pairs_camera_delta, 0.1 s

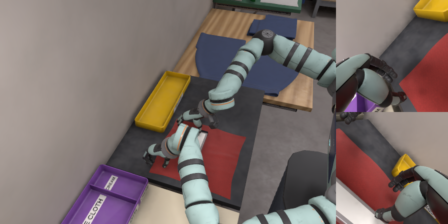R 80 69 1066, 2 73 68, -93 -24 28, 47, tips 12 9 104, 17 69 105, 3 69 105. L -33 172 967, 2 73 69, 93 24 -28, 30, tips 13 -18 104, 18 -60 105, 4 -61 105. Base. Camera 1695, -2 -73 -68

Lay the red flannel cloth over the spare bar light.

R: position x=-12 y=-28 z=+32 rotation rx=+0.1 ry=+0.0 rz=+0.1 grip=+1 thumb thumb_x=+0 thumb_y=-1 thumb_z=+0 index index_x=+0 index_y=+0 index_z=+0 middle middle_x=+0 middle_y=+0 middle_z=+0 | L: position x=+1 y=+2 z=+7 rotation rx=-0.5 ry=-0.3 rz=-0.3 grip=+1 thumb thumb_x=+0 thumb_y=+0 thumb_z=+0 index index_x=+0 index_y=+0 index_z=+0 middle middle_x=+0 middle_y=+0 middle_z=+0 | base forward=+0 left=+0 turn_left=+0.0
